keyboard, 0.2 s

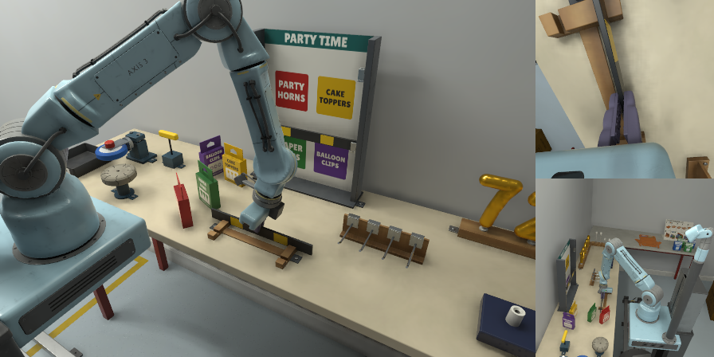R -36 562 703, -23 97 13, 52 1 85, 6. Camera 598, -1 52 86, 100 3 0

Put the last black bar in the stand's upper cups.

> r21 x3
